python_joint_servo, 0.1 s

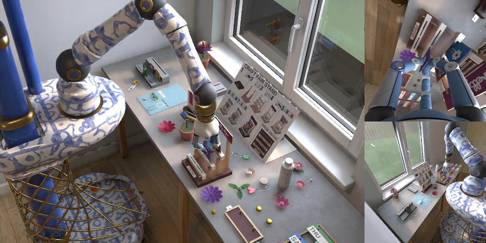R joints 17 47 -35 107 47 39 -79, 401 -315 151, 7 0 -100, 100 -4 7, 4, tips 0 -12 147, 7 6 145, -6 6 145. Torso joints 502. Base. Camera -213 -1244 1320, 35 64 -69, 88 -48 0
arm.servo_j([0.294, 0.816, -0.619, 1.867, 0.824, 0.679, -1.379])
arm.gripper.move(0.004)
arm.move_thumb(0.000, -0.012, 0.147)
arm.move_index(0.007, 0.006, 0.145)
arm.move_middle(-0.006, 0.006, 0.145)
torso.move(0.502)
base.move(0.000, 0.000, 0.000)

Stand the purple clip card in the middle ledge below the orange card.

arm.servo_j([0.301, 0.828, -0.603, 1.868, 0.840, 0.656, -1.388])
arm.gripper.move(0.000)
arm.move_thumb(0.000, -0.006, 0.144)
arm.move_index(0.006, 0.004, 0.143)
arm.move_middle(-0.004, 0.002, 0.143)
